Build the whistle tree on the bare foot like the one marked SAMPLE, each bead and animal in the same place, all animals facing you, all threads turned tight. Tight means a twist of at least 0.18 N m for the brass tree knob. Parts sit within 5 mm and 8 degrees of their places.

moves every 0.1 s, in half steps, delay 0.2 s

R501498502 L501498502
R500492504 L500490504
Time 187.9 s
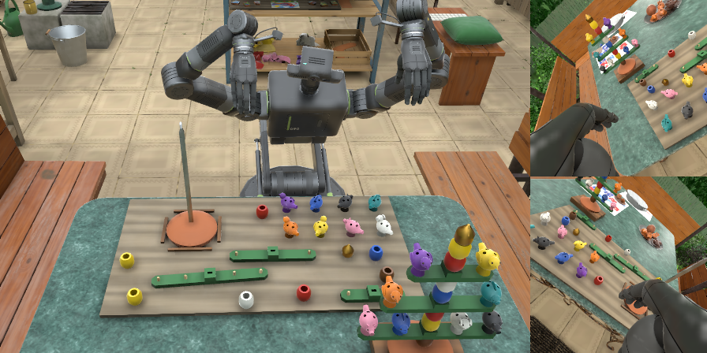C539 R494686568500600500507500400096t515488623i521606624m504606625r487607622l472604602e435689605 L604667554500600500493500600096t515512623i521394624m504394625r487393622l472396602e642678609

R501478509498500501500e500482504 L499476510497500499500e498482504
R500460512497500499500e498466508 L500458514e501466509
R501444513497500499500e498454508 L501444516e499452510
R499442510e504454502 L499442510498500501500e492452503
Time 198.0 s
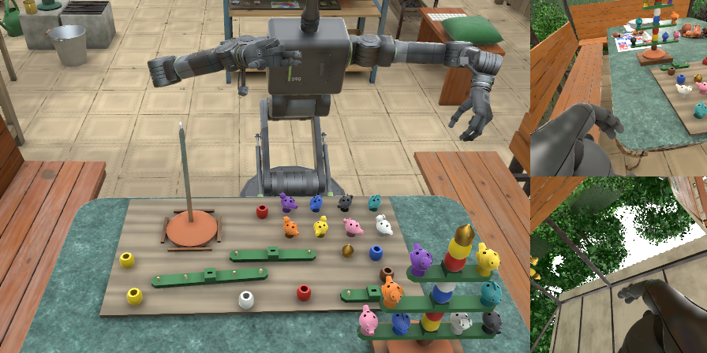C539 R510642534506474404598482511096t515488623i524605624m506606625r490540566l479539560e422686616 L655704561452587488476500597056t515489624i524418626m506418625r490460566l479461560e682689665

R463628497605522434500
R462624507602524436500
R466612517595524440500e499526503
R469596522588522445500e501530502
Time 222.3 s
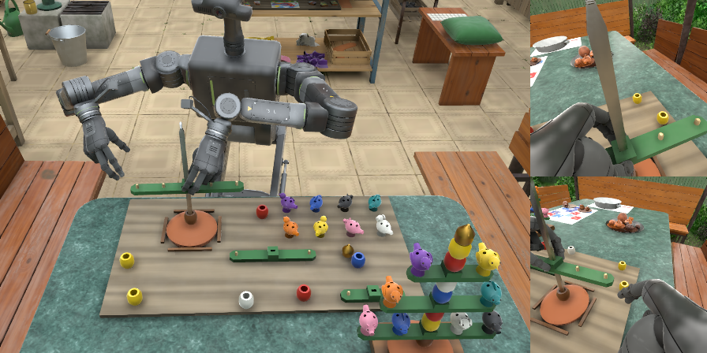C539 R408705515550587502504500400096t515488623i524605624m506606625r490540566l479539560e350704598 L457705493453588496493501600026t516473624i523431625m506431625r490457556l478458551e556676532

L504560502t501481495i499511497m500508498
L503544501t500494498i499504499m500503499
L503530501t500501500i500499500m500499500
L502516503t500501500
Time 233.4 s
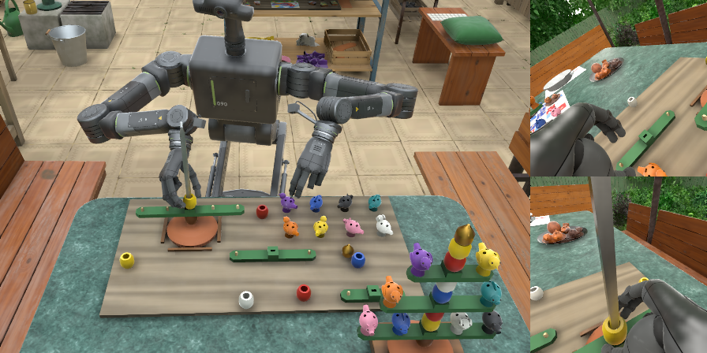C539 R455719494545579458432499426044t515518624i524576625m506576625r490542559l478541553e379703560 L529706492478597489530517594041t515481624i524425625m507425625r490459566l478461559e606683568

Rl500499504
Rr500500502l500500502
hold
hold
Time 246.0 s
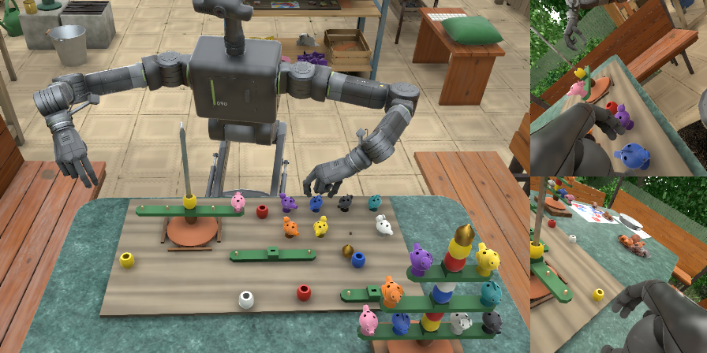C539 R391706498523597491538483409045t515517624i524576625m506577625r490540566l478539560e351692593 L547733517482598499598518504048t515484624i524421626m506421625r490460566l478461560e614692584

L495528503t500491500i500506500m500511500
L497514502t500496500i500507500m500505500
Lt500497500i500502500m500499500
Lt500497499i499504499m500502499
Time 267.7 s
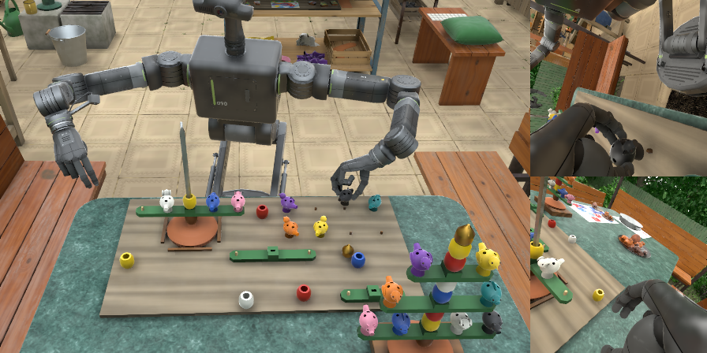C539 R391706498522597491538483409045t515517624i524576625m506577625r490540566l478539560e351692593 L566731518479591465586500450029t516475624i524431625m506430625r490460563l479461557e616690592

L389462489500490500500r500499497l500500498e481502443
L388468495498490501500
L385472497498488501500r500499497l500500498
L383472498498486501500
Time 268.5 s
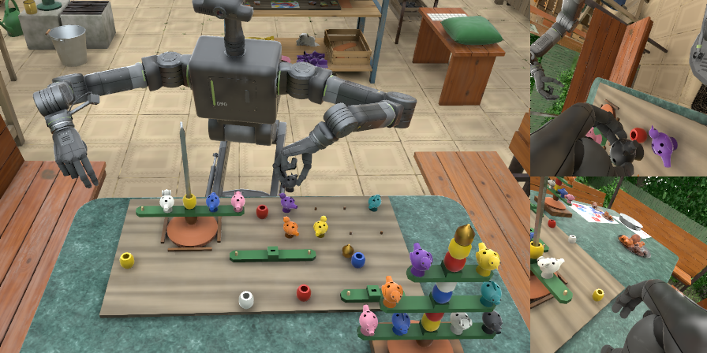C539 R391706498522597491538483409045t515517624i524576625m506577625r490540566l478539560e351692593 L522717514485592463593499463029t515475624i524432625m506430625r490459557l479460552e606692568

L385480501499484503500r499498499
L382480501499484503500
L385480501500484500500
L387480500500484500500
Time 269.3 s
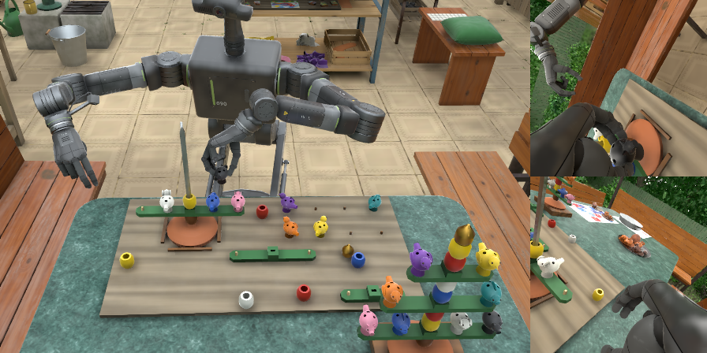C539 R390706498523597491538483409045t515517624i524576625m506577625r490540566l478539560e351692594 L477710513494592460598499483029t515475624i524432625m506430625r489457555l478459551e574683538

L388486483499480503500
L388488476500478500500e381472487
L396492462500474500500e382476496
L402498446498472501500e384484504
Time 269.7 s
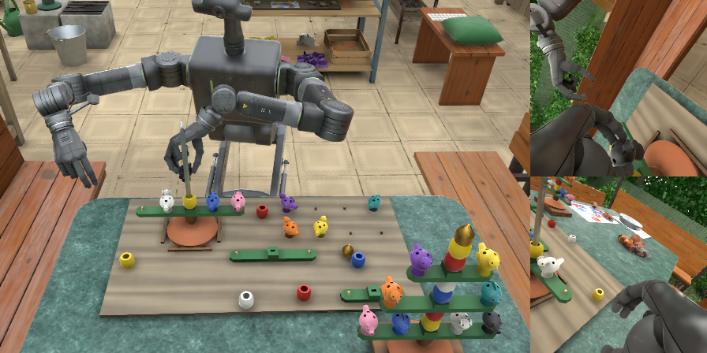C539 R390706498523597491538483409045t515517624i524576625m506577625r490540566l478539560e351692594 L449706510499591460600500497029t515475624i524432625m506430625r489457556l478459551e550677530

L420510432498472501500
L436518429498474501500
L464532447498480501500
L485542469
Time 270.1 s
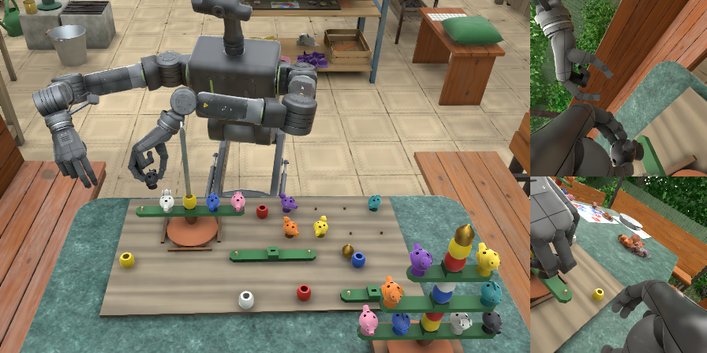C539 R390706498523597491538483409045t515517624i524576625m506577625r490540566l478539560e351692594 L428706500507591460599499516029t515475624i524432625m506430625r489457556l478459551e526673531

L499530487499496503500
L502510496
hold
hold
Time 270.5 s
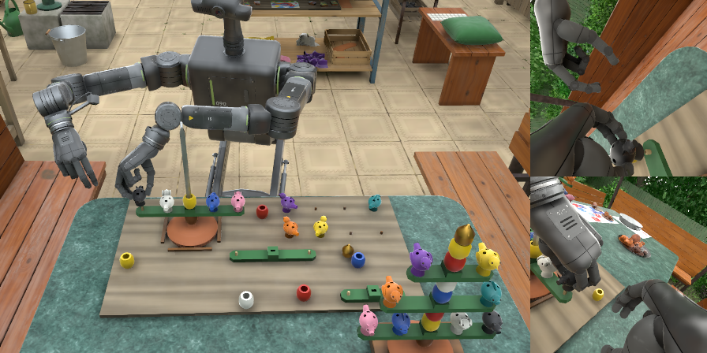C539 R390706498523597491538483409045t515517624i524576625m506577625r490540566l478539560e351692593 L423713492511591461597499525029t515475624i524432625m506430625r489457556l478459551e518677532

hold
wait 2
L506496501
L508496502
L506496501
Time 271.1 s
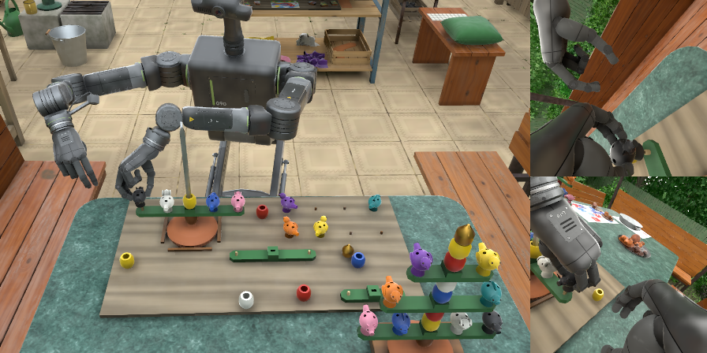C539 R390706498523597491538483409045t515517624i524576625m506577625r490540566l478539560e351692594 L423714492510591461597500525029t515475624i524432625m506430625r489457556l478459551e518678531

hold
hold
hold
L503506505503504498500
L503512505505506497500
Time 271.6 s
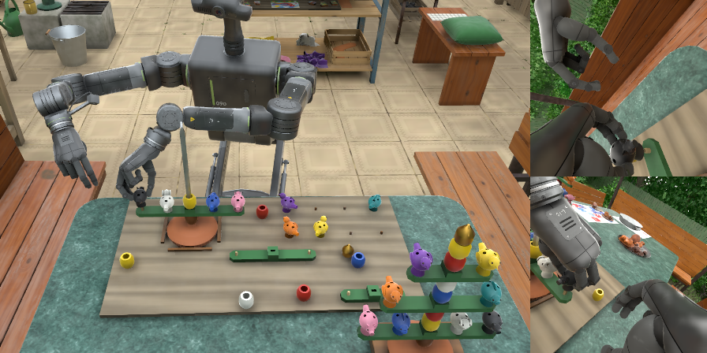C539 R390706498523597491538483409045t515517624i524576625m506577625r490540566l478539560e351692594 L424713492510591461597500525029t515475624i524432625m506430625r489457556l478459551e519678531

L503516505505506497500
L504516502t500484496i498508498m501508497
L503518501t500494499i499503499m500503499
L503516501t500501500i500499500m500499500
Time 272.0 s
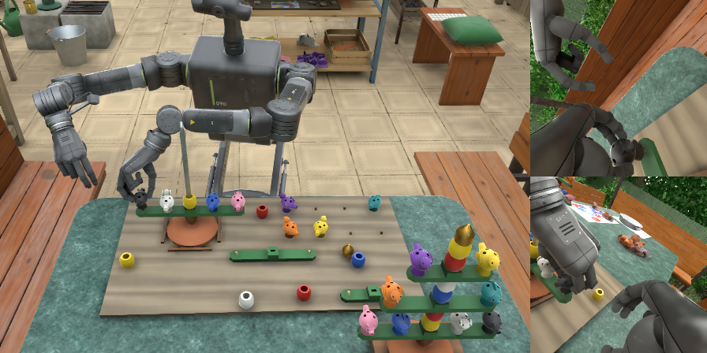C539 R390706498523597491538483409045t515517624i524576625m506577625r490540566l478539560e351692594 L424716492510592463598498522029t515475624i524432625m506430625r489457556l478459551e518679531

L503508501t500501500i501499500m499499500
Lt500502500i500498500m500498500
L503498501t500502500i500498500m500498500
Lt500506500i500494500m500495500r500501501l500501501
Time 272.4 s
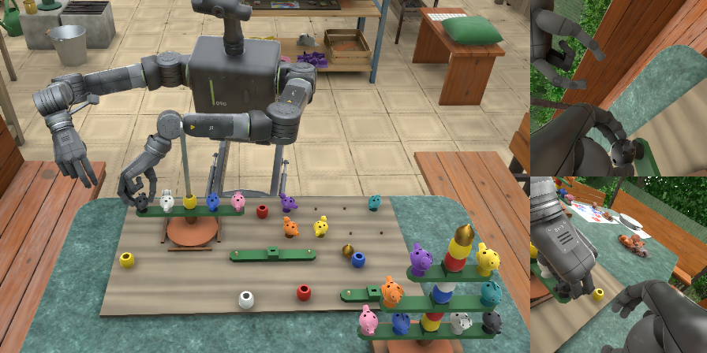C539 R390706498523597491538483409045t515517624i524576625m506577625r490540566l478539560e351692594 L424719492510592463598498521032t515477624i524430625m506429625r489457556l478459551e519681531

Lt500508500i500492500m500493500
Lr500502506l500501504
Lm501497500r500501504
Lr500502507l501501506
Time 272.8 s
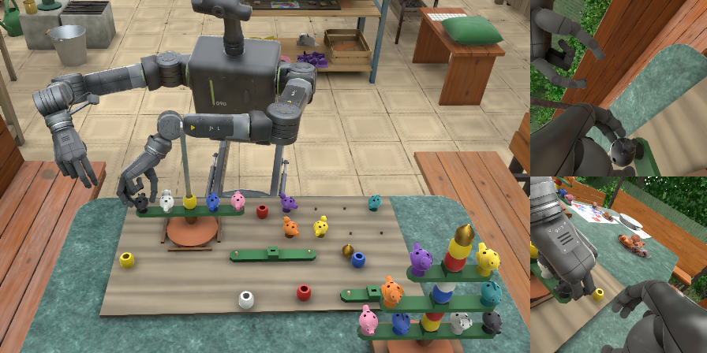C539 R390706498523597491538483409045t515517624i524576625m506577625r490540566l478539560e351692594 L424720492510592463598498522043t515482624i524424625m506424625r490458556l478459551e519681531

L500496504
Lr500501505l501501504
Lr500500502
Lr500500502
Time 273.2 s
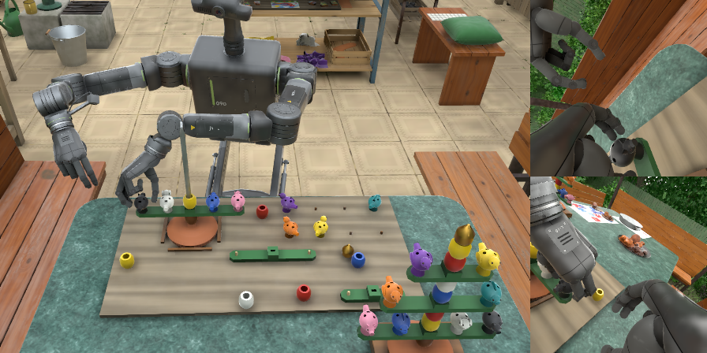C539 R390706498523597491538483409045t515517624i524576625m506577625r490540566l478539560e351692594 L424720492510592463598498522049t515485624i524421625m506421625r490460563l478461557e518681531

L503498501
L501486506
L500464514e493476504
L504446526504498502500e500466504
L517444534507498503500
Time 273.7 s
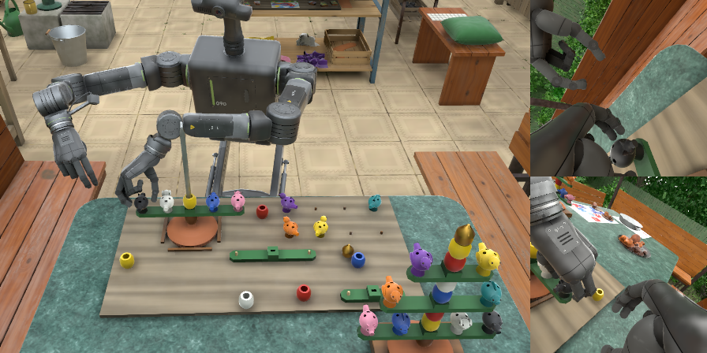C539 R390706498523597491538483409045t515517624i524576625m506577625r490540566l478539560e351692594 L424719492510592463598497522050t515486624i524421625m506421625r490460566l478461559e518681531

L542458540513494506500t500501500i500499500m500499500
L570480548524490511500
L593496550530488514500
L601504548531488511500
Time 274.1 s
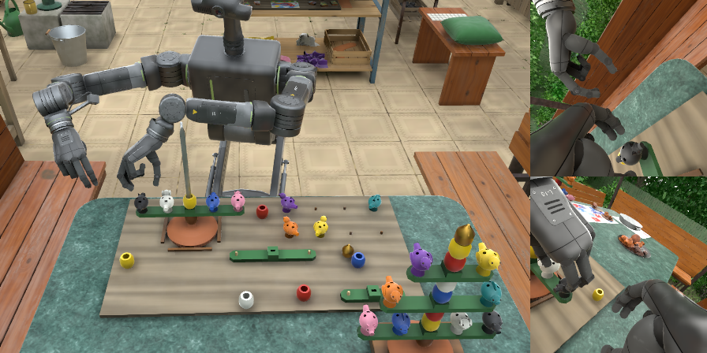C539 R390706498523597491538483409045t515517624i524576625m506577625r490540566l478539560e351692594 L425710498509594466597498522050t515486624i524421625m506421625r490460566l478461559e522675531

L601504545528488511500e604522501
L601506545527490509500e609524507
L603508539525492510500e607526516
L605512536522492509500
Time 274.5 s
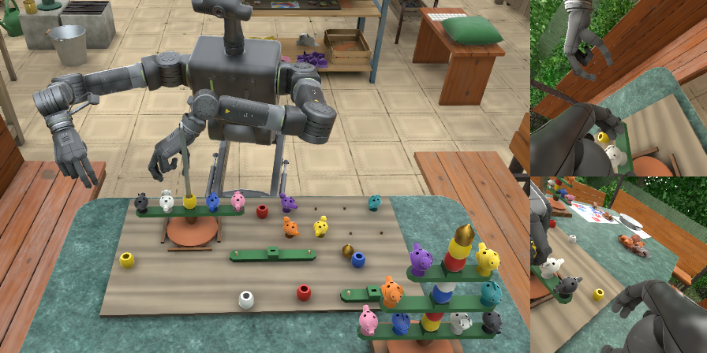C539 R391706498523597491538483409045t515517624i524576625m506577625r490540566l478539560e351692594 L446709509502599487595502532051t515486624i524420625m506420625r490460566l478461559e544679530

L608510533521492508500
L608514533520492506500
L608514529519492507500
L606516526519494507500
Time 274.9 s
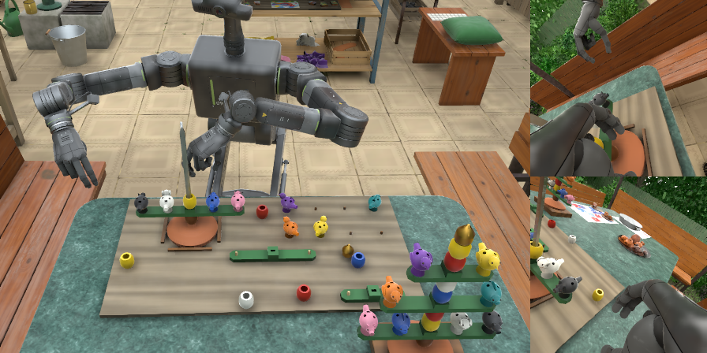C539 R390706498523597491538483409045t515517624i524576625m506577625r490540566l478539560e351692594 L466712518495600503593504538051t515486624i524420625m507420625r490460566l479461559e567685534

L608520517519494507500e595524565
L607526506521492508500e587522571
L600536487525490510500e570526567
L589546465528490511500
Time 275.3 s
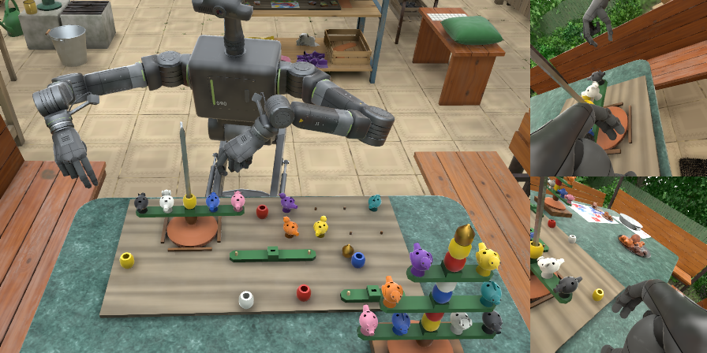C539 R390706498523597491538483409045t515517624i524576625m506577625r490540566l478539560e351692594 L488715523489598515590503543051t515486624i524420625m506420625r490460566l479461559e588691546

L570554442528490511500
L546556426525490510500
L526552425521492508500
L513540438516494507500
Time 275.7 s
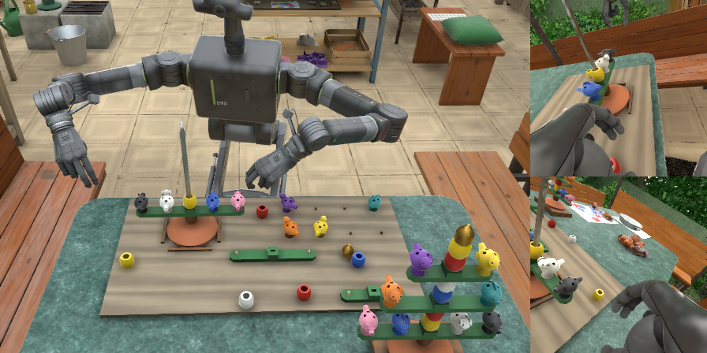C539 R391706498523597491538483409045t515517624i524576625m506577625r490540566l478539560e351692594 L506724518480593532587502550051t515486624i524420625m506420625r490460566l479461559e599697558

L504522462508496505500
L500508486
L499500498500498500500
hold
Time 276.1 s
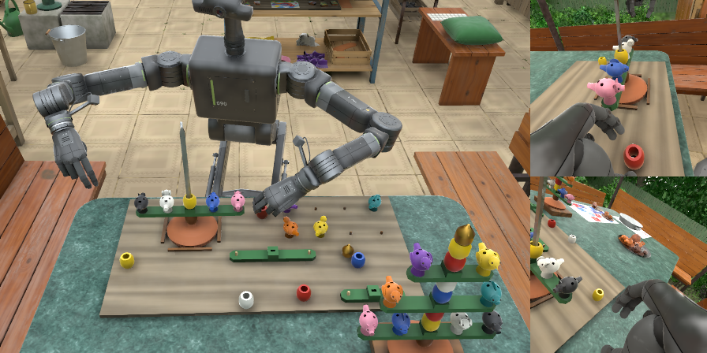C539 R391706498523597491538483409045t515517624i524576625m506577625r490540566l478539560e351692594 L509733505473587542584500554051t515486624i524420625m506420625r490460566l479461559e594702554

hold
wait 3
L500496500
hold
hold
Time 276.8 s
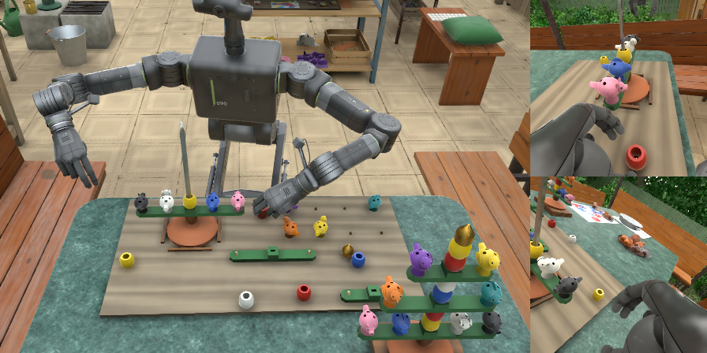C539 R391706498523597491538483409045t515517624i524576625m506577625r490540566l478539560e351692594 L509733504473587542584500555051t515486624i524420625m506420625r490460566l479461559e594702554

hold
L496512509t500497500i500501500m500501500
L493526516t500492499i499504500m500504499r500500498l500500499
L492534517t500497500i500501500m500502499r500499500l501500500
L492532517t500493499i500504500m500504499r500499498l501500499e502506503
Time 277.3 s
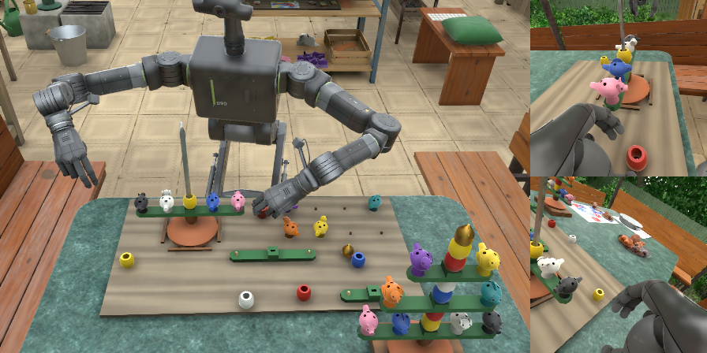C539 R391706498523597491538483409045t515517624i524576625m506577625r490540566l478539560e351692594 L509733504473587542584500555051t515486624i524420625m506420625r490460566l479461559e594703554

L491528515t500498501i500504501m500504501r500500501l500500501
L492522514t500493501i500509501m500509501l500500501
L496514509t500501500i500502500m500502500
Lt501491499i500505499m500504499r500500499l501500499
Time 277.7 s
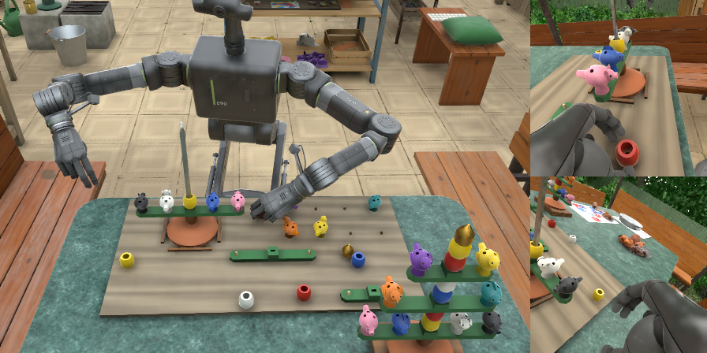C539 R391706498523597491538483409045t515517624i524576625m506577625r490540566l478539560e351692594 L507741508473587542584500555040t515479624i524424625m506425625r490459565l479461559e595704555

Lt501483496i499508498m500507498r500500497l501500497
L501494502t502478494i499511497m499510497
L501472502i499511497r500500497l501500497
L503446501i499512497m499510497r500500497l501500497
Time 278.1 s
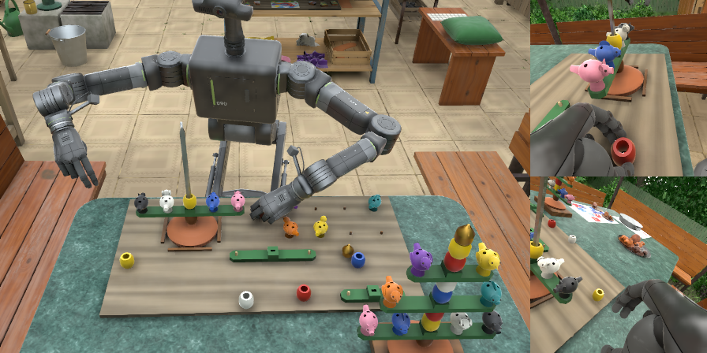C539 R391706498523597491538483409045t515517624i524576625m506577625r490540566l478539560e351692594 L506743509473587542584500555030t515474624i524429625m506430625r490460565l479461558e595705555

L508418495500498500500
L512402490500496500500m500509497r500500497l500500498
L512392485500492500500r500499497l500500498e498456489
L505392485500490500500
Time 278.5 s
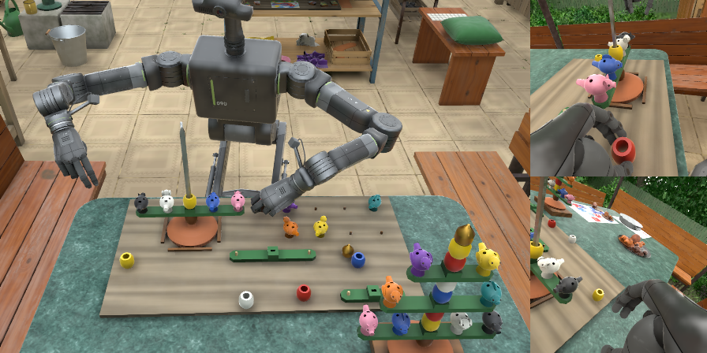C539 R391706498523597491538483409045t515517624i524576625m506577625r490540566l478539560e351692594 L507734508473587542584500555028t515473624i524430625m506431625r490460561l479461555e595702555

L491390482500486500500
L474392481500484500500r500499498l500499499
L461394482500484500500
L454398484500484500500e460448466
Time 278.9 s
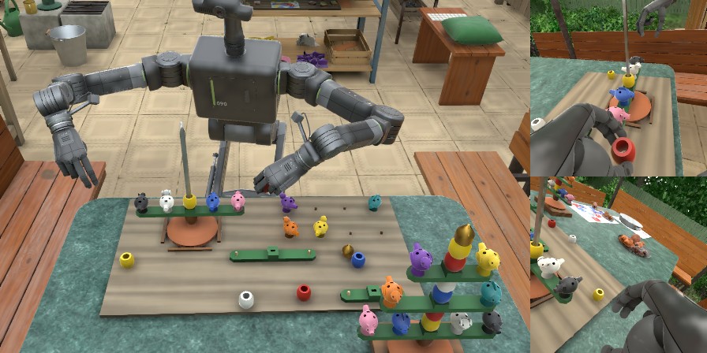C539 R391706498523597491538483409045t515517624i524576625m506577625r490540566l478539560e351692594 L508714505470587540580500560028t515473624i524430625m506431625r490460559l479461553e594694552

L450400484500482500500r500499499l500499499
L447400484500482500500
L443404484500482500500
L439406486498482501500r499499499l500499499
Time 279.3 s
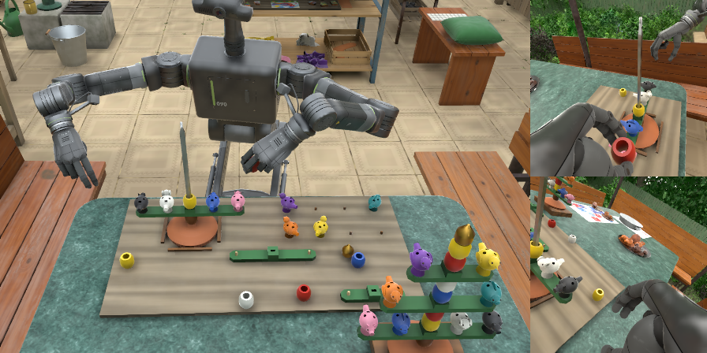C539 R391706498523597491538483409045t515517624i524576625m506577625r490540566l478539560e351693593 L498690500465586536571500570028t515473624i524430625m506431625r490459557l478460552e586683545

L437408485498482501500e434432478
L435412487500482500500
L429414488500482500500
L424422491498484501500
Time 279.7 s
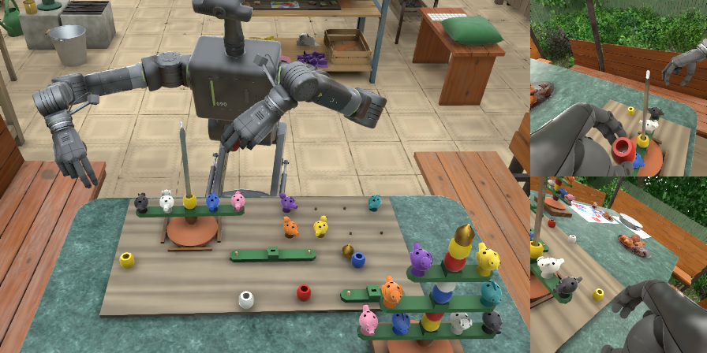C539 R390706498523597491538483409045t515517624i524576625m506577625r490540566l478539560e351692594 L485671496461587531562500579028t515473624i524430625m506431625r490457556l478459551e574671540

L416428494498484501500
L415438497500484500500
L425452500500488500500
L444470502498492501500
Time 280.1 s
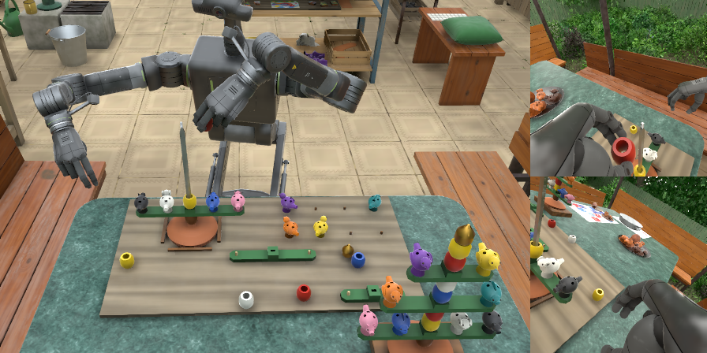C539 R390706498523597491538483409045t515517624i524576625m506577625r490540566l478539560e351692594 L469655493457587527552499585028t515473624i524430625m506431625r490457556l478458551e557658538

L473486503
L494494501
Le499494503
hold
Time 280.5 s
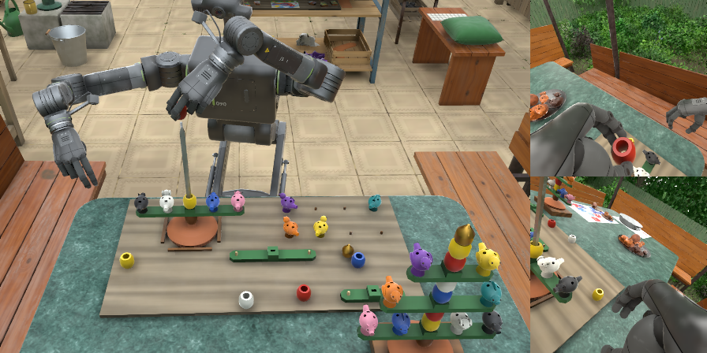C539 R390706498523597491538483409045t515517624i524576625m506577625r490540566l478539560e351692594 L456648493456587524547499588028t515473624i524430625m506431625r490457556l478458551e544652538

hold
hold
hold
hold
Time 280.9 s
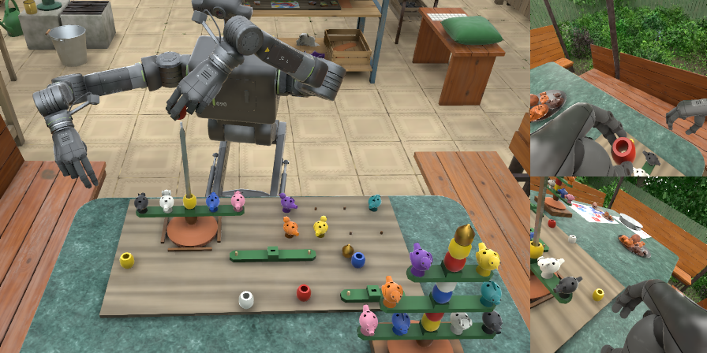C539 R390706498523597491538483409045t515517624i524576625m506577625r490540566l478539560e351692593 L456648493456587523547500588028t515473624i524430625m506431625r490457556l478458551e545651539

L507500503
hold
hold
hold
L502516503498500497500
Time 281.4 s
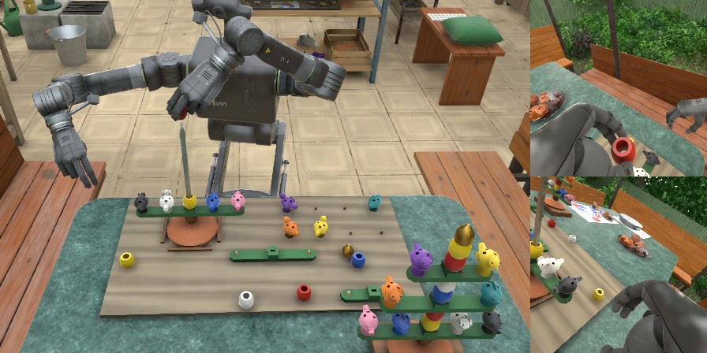C539 R390706498523597491538483409045t515517624i524576625m506577625r490540566l478539560e351692594 L457648493456587523547500588028t515473624i524430625m506431625r490457556l478458551e545651538

L502534503496500493500
L504548502
L504550502
L504560502
L502566503
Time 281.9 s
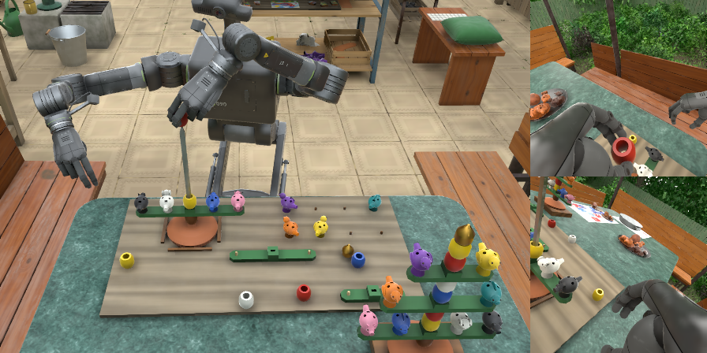C539 R390706498523597491538483409045t515517624i524576625m506577625r490540566l478539560e351692594 L457654493459588522547500588028t515473624i524430625m506431625r490457556l478458551e547654537

L501586502e529544489
L503602501e531548490
L504610502e529552489
L502612503e524556490
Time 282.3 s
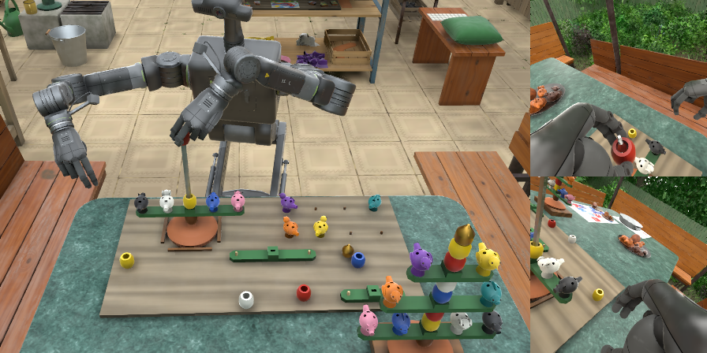C539 R390706498523597491538483409045t515517624i524576625m506577625r490540566l478539560e351692594 L457669493458588522546500589028t515473624i524430625m506431625r490457556l478458551e553662535

L501608502e518554491
L504604502e517552494
L502590503e511544495
L502566503t502485496i498509498m500506498
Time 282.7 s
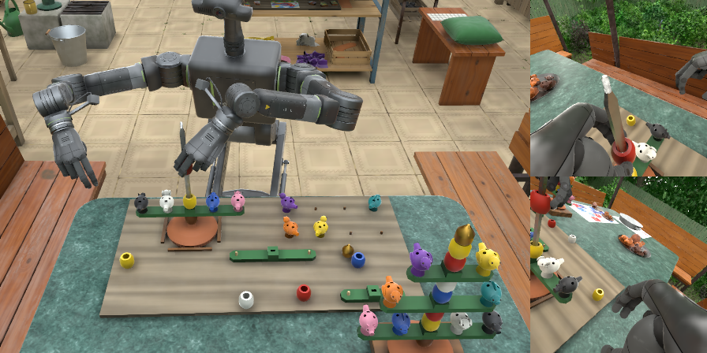C539 R390706498523597491538483409045t515517624i524576625m506577625r490540566l478539560e351692594 L457693493458588522547500589028t515473624i524430625m506431625r490457556l478458551e559673533

L501544502t501495499i499503499m500502499
L503532501t500501500i500499500m500499500
L503516501t500501500i501499500m500499500
Lt500501500i501498500m500498500
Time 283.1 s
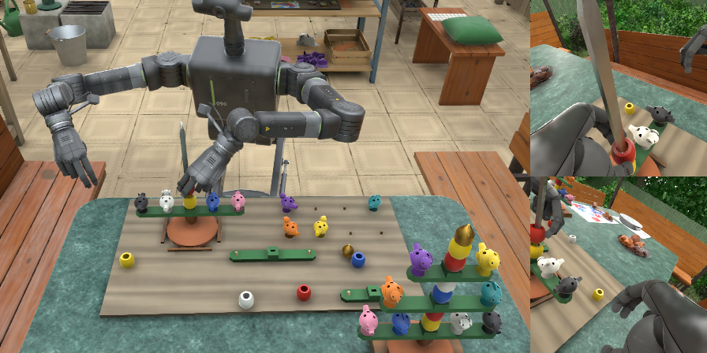C539 R390706498523597491538483409045t515517624i524576625m506577625r490540566l478539560e351692594 L457708493458588522547500588028t515474624i524430625m506431625r490457556l478458551e562680533

Lt500502500i500498500m500498500
Lt500507500i500494500m500494500r500501501l500501501
Lt500507500i499495500r501503503
Li499497500r500502506l500501504
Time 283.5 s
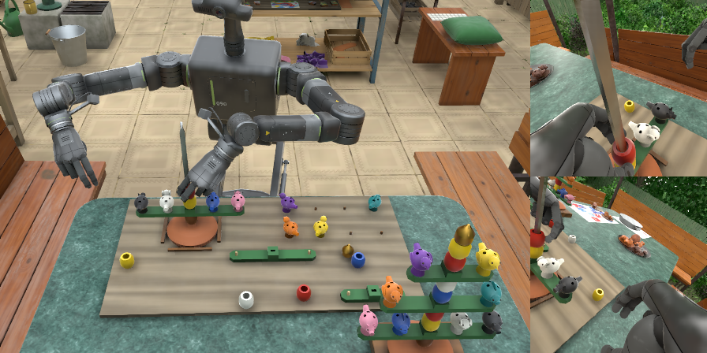C539 R390706498523597491538483409045t515517624i524576625m506577625r490540566l478539560e351692594 L457711493458588522547500588033t515476624i525427625m506429625r490457556l478458551e562682533

Lr500501504
L507484500r500500503l501501506
L514460496r500500502
L530446488500496500500r500500502l501501504
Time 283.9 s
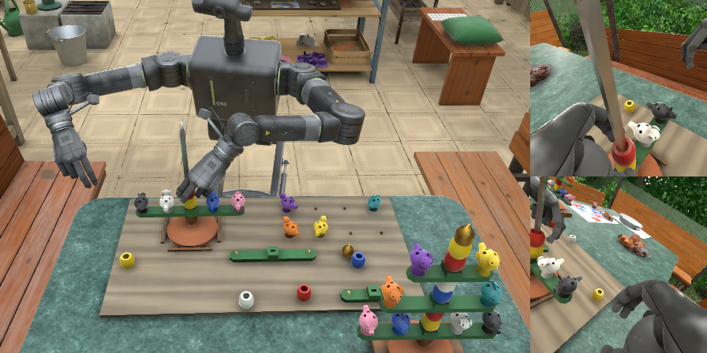C539 R390706498523597491538483409045t515517624i524576625m506577625r490540566l478539560e351692594 L457711493459588522547500588044t515483624i523423625m506424625r490460561l478460554e562682533

L550454483500490500500r500500502
L575478477500482500500t500502500i500499500m500498500r500500502e548488520
L596506473500474500500r500500502
L606526469499470498500r500500502l500500501
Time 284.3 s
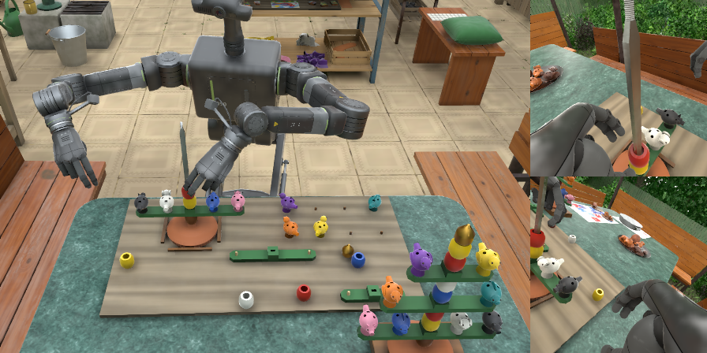C539 R390706498523597491538483409045t515517624i524576625m506577625r490540566l478539560e351692594 L464702490458588520542500591045t515483624i523423625m506424625r490460564l479461559e565679534

L608534465499470498500
L604538463501472497500
L600540461502474499500e551516532
L598548460500476500500e545518531
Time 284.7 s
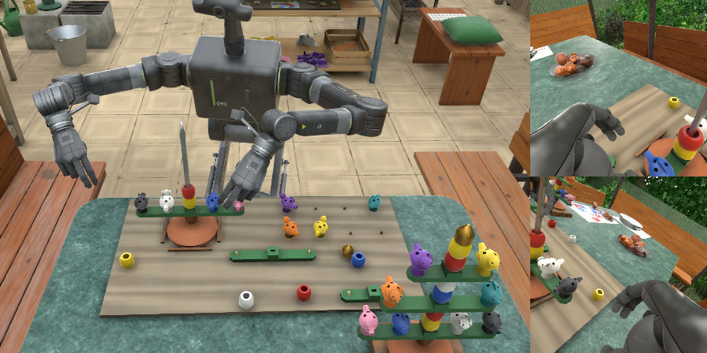C539 R391706498523597491538483409045t515517624i524576625m506577625r490540566l478539560e351692594 L485707483455589510523500597048t515484624i523422625m506422625r490460566l478461560e579680541

L593556463499478498500e539524528
L587568469499480498500e536530527
L579574472499482498500e529530524
L569572478500486500500e525528522
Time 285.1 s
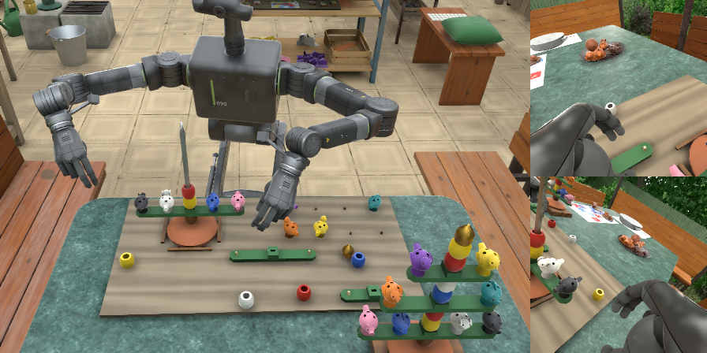C539 R391706498523597491538483409045t515517624i524576625m506577625r490540566l478539560e351692594 L505718474455589503506500600048t515485624i523422625m506422625r490460566l478461560e589685547

L555558482500490500500
L534538490500492500500
L515516498
hold
